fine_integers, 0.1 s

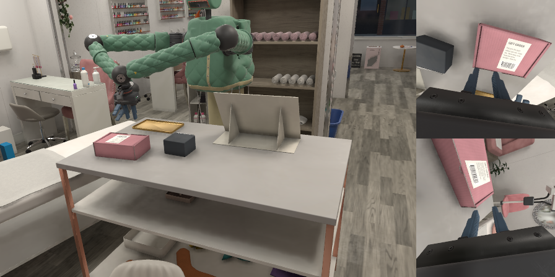R 796 -154 148, 85 19 -50, 49 11 87, 30. L 878 40 195, -17 -4 -98, 22 -98 0, 30. Base. Camera 2006 1185 671, -79 -50 -36, -52 85 -4
79612,-15401,14760,14261,17847,10366,3000,87827,3987,19506,30896,3458,-2690,3000,0,0,0

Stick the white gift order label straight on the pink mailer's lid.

79823,-15351,14640,14279,17830,10368,3000,87930,3925,19306,30914,3465,-2711,3000,-9,-4,-2
